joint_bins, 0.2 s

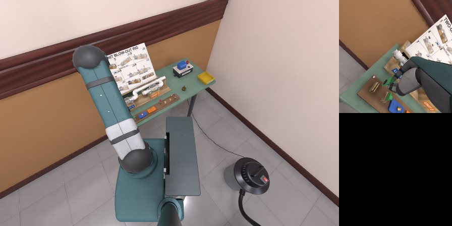R joints 62 46 133 -36 -9, 269 -377 106, -8 -6 -100, 57 -82 1, 1, tips 16 34 124, 16 57 125, 7 44 65. Torso joints 775. Base. Head -90 58. Camera -60 104 913, 0 -53 -85, -100 0 0

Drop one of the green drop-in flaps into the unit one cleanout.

129 103 126 154 128 1 128 128 128 128 128 128 128 128 128 128 128 128 128 128 128
